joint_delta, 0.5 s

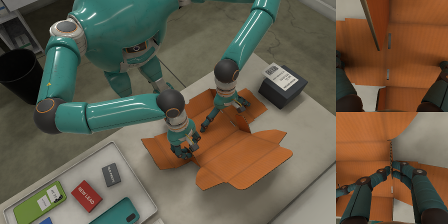R joints 121 57 -74 96 -94 82 -24, 599 -89 66, 25 9 -97, 3 -100 -8, 0, tips 0 -9 145, 12 7 147, -12 7 146. L joints 133 59 -101 106 -90 68 -16, 548 116 -2, 18 2 -98, 0 -100 -2, 126, tips 0 102 125, 12 -103 128, -12 -102 128. Torso joints 296. Base. Camera 820 -270 794, -45 24 -86, 55 84 -5

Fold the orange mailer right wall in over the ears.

R478557452732244441706500t500511495i500491496m500493497 L488494496494491498512500t500493506i500501500m500512508 B500500500
